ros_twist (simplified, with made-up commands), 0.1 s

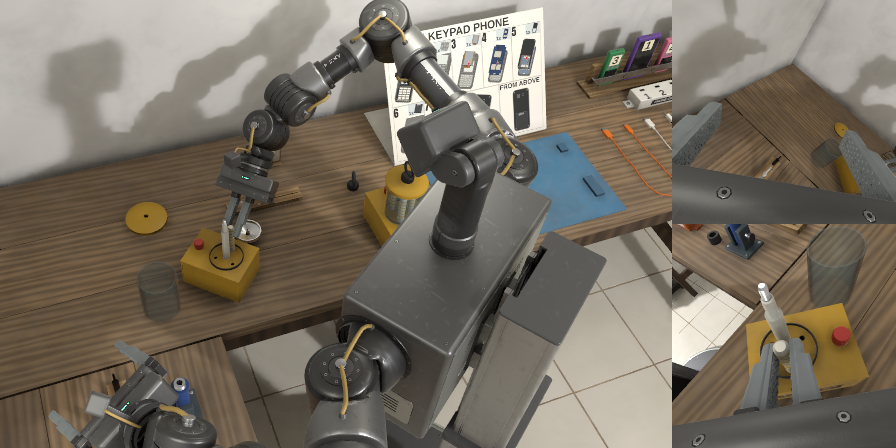R 494 -24 130, -14 74 -66, 98 19 1, 12. L 332 470 414, 90 -16 -40, -8 -97 21, 110. Base. Camera -173 770 1405, 31 -56 -77, -84 -55 7

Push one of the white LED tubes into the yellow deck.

right_twist: {linear: {x: 0.003, y: 0.003, z: 0.017}, angular: {x: 0.00, y: 0.00, z: 0.00}}
right_gripper: {position: 0.007}
left_twist: {linear: {x: 0.000, y: 0.000, z: 0.000}, angular: {x: 0.00, y: 0.00, z: 0.00}}
left_gripper: {position: 0.110}
cmd_vel: {linear: {x: 0.000, y: 0.000}, angular: {z: 0.00}}
